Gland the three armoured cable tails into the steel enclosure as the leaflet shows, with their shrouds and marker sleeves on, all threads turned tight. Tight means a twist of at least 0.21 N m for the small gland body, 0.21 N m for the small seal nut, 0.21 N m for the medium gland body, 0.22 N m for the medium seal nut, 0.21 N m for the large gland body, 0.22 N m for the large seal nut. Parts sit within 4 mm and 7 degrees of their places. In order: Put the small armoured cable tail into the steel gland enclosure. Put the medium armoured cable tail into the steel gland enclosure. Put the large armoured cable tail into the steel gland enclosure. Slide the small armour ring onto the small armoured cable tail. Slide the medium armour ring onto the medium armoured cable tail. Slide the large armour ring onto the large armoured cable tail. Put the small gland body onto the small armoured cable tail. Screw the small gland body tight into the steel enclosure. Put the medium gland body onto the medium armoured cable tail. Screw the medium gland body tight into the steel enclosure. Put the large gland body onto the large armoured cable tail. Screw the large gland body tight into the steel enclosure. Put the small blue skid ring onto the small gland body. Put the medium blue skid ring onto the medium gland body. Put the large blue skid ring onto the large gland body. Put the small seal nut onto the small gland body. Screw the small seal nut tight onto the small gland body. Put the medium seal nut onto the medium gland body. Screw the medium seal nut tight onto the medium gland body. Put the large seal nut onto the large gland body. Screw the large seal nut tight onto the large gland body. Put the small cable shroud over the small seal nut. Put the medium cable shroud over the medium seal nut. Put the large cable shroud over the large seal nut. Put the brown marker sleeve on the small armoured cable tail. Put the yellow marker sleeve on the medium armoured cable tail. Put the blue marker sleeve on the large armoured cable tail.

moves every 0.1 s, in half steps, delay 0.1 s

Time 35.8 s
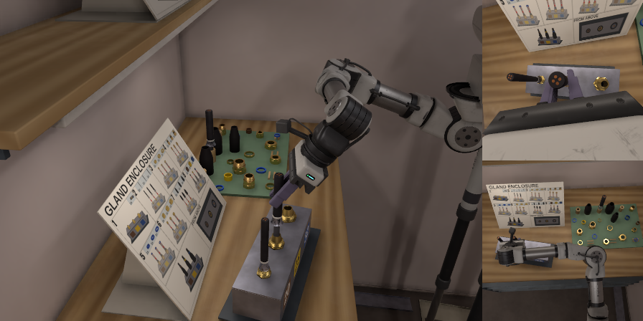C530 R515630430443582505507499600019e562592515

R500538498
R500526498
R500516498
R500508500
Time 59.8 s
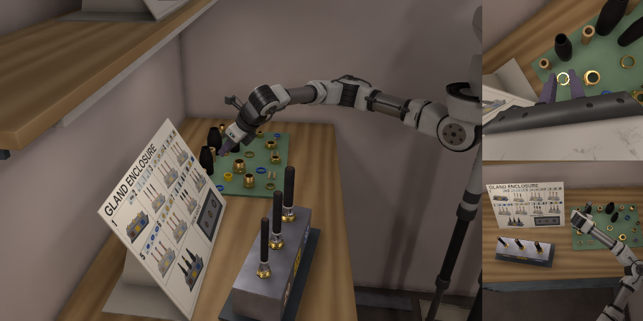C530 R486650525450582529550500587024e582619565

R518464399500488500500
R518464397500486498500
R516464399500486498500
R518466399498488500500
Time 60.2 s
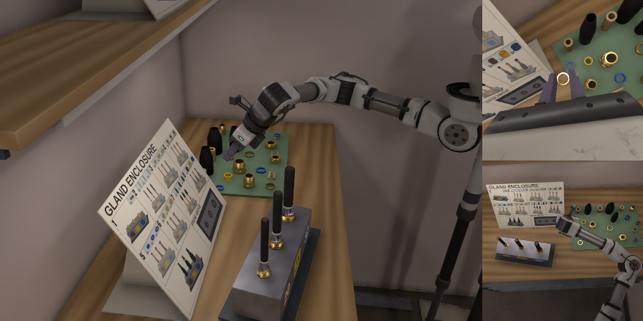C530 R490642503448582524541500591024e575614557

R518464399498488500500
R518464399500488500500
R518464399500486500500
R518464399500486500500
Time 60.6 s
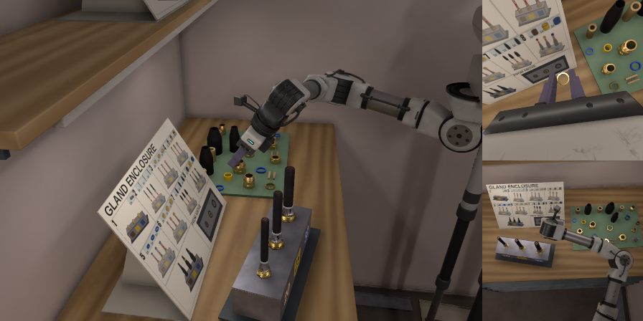C530 R494634482446582519533500594024e569609546

R518464399500488500500e474480434
R518464399500488500500e479466433
R518464399500486500500e488450433
R518462399500486500500
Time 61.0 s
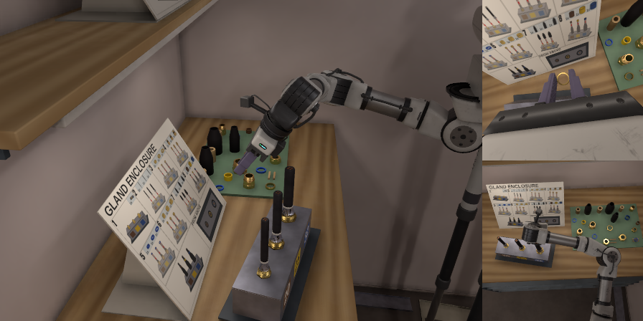C530 R498627460445582514524500597024e563603532

R518464397498488500500
R518466397498488500500
R518472397500488502500
R520478397500488502500
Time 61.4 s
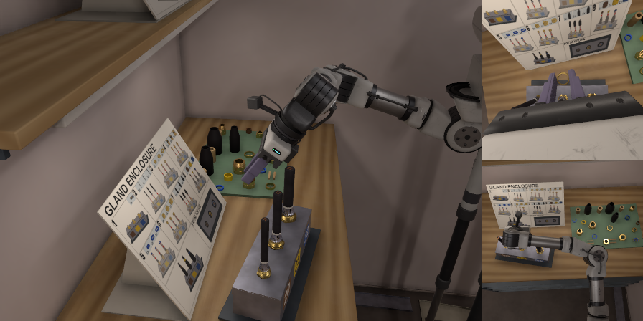C530 R502619438444582508514500599024e561595515

R519492395500490500500
R520506399498494500500
R517516416
R511518439
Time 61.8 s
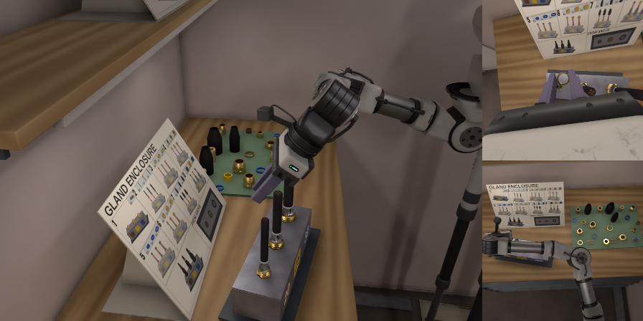C530 R507617415443582504508500600024e561593497

R506512466500498500500
hold
hold
hold
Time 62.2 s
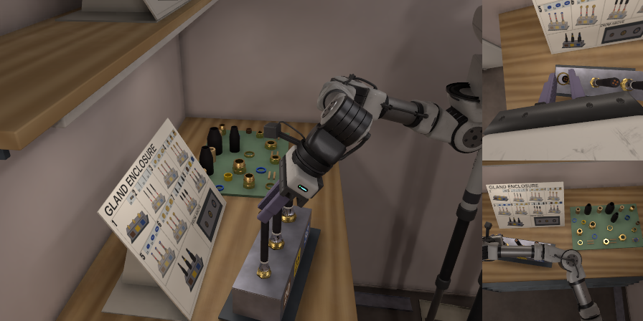C530 R508620407443582504507500600024e562594489

hold
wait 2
R500504502
R501510504
R501518504
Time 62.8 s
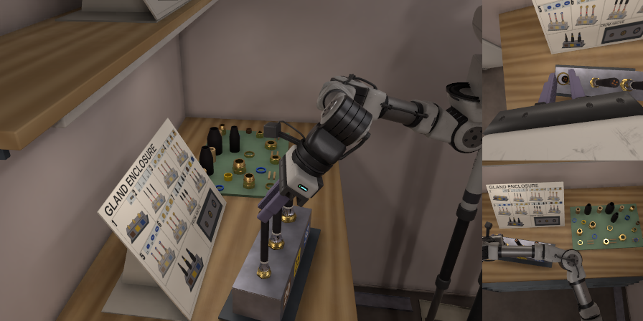C530 R508620407443582504506500600024e561594490

R500524500
R500536498
R500548500
R500562502
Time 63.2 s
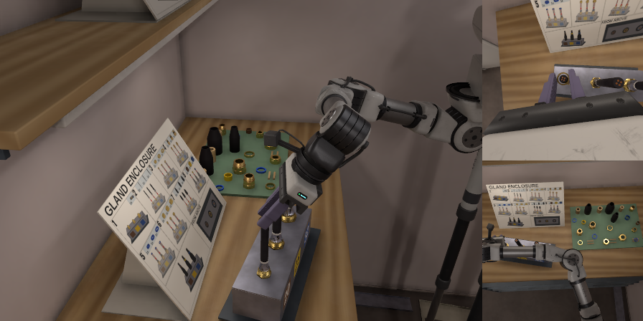C530 R508625407443582504507500600024e561597491

R500568502
R500572500
R500570500
R500564500
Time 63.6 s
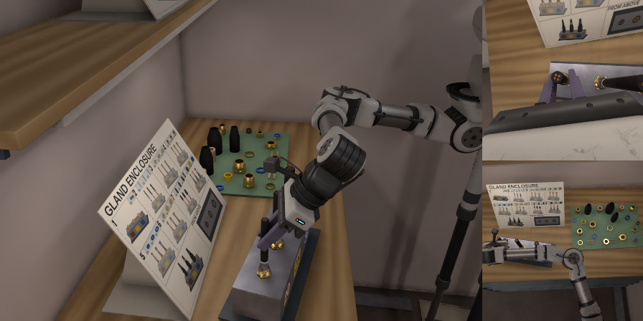C530 R508639408443582504507500600024e559603493

R500554500
R502538500
R502522500
R500510500
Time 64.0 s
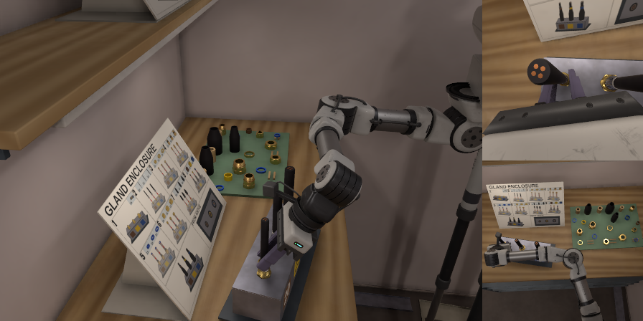C530 R508651408443582504507500600024e558609493

hold
hold
R500502500502500500513
hold
hold
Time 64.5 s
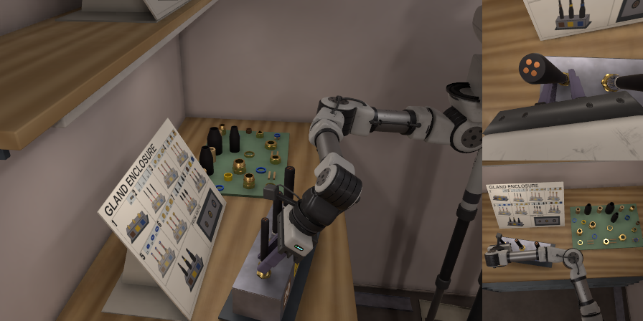C530 R508652408443582504507500600024e557609493

hold
hold
hold
hold
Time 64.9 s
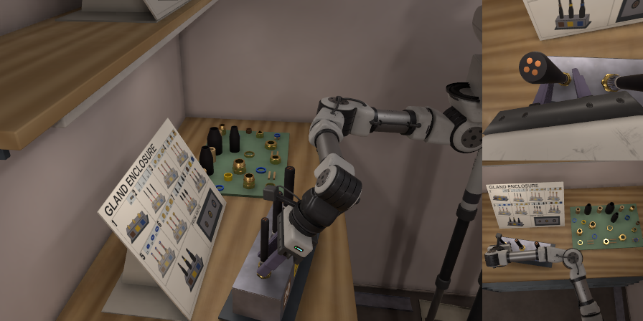C530 R508652408443582504507500600037e557609493

hold
R521486502
R543470504e500492512
R556448516e502480520
R556432530500502500506
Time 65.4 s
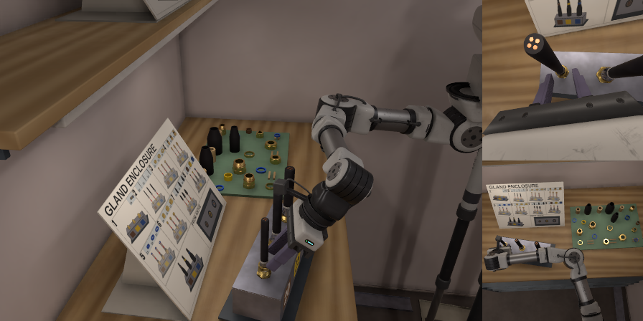C530 R515648408443582504506500600037e558608494

R556422539
R553420543e514442542
R550424550e521430549
R548430560500502498500e522440555
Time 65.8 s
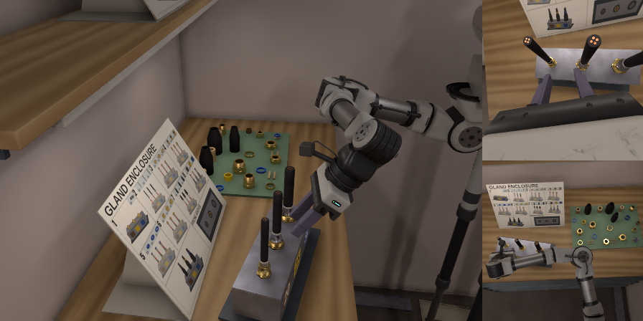C530 R526631417442582504507500600043e559599502

R544440573500504498500e520460563
R536450583e518478576
R523464593502504500500e519490582
R513478601502504500500
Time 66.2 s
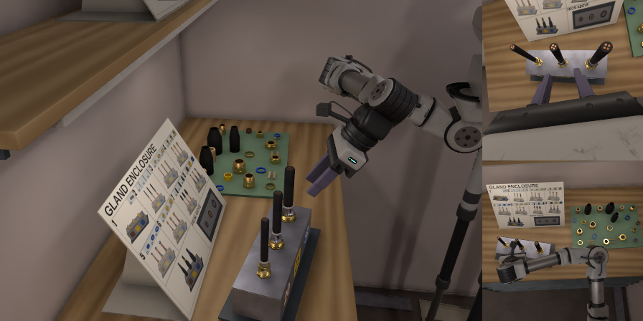C530 R535619433442582505509500600043e563590516

R503492605500504498500
R495504607500506498500e538500599
R487514604e551492598
R482522601502506500500
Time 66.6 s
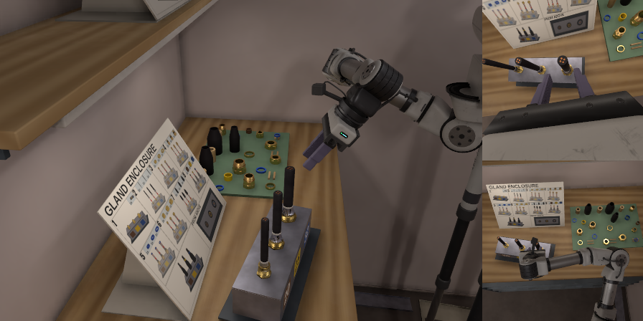C530 R535618456443582507512500599043e569590537

R480530599
R479536595500504500500
R479542593500504500500
R480548591500504500500
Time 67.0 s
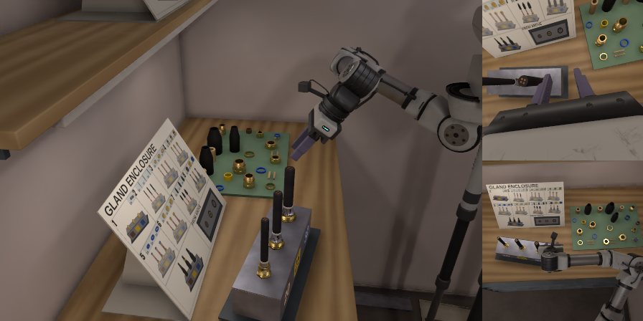C530 R530625476443582509515500599043e579594556

R479554587500504500500
R479560583500504500500
R480568577
R479572571500502500500
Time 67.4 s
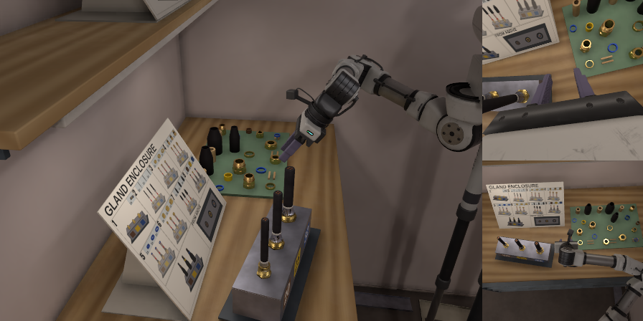C530 R526637495443582510518500598043e590604570

R479578565500502500500
R483582560500502500500
R484586556
R485586550
